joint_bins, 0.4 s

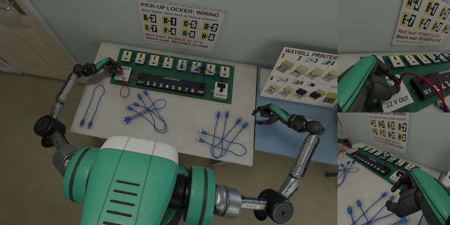R joints -2 73 35 88 121 -89 -11, 420 -435 221, -19 60 -78, 93 35 4, 11, tips 15 28 124, 15 66 125, 7 43 74, -10 40 66, -21 40 59. L joints 64 59 -60 66 137 -47 -15, 630 294 77, -2 -80 -61, -99 8 -7, 0, tips 15 -37 124, 16 -58 127, 7 -45 63, -10 -43 56, -22 -42 51. Torso joints 208. Base. Camera 98 -89 1061, 31 6 -95, 17 -98 0

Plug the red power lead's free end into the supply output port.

128 128 129 128 128 128 128 31 128 128 128 128 128 128 128 128 128 128 128 128 128 128 128 147 121 106 114 123 118 145 0 128 128 128 128 128 128 128 128 128 128 128 128 128 128 128 127 128 128 128
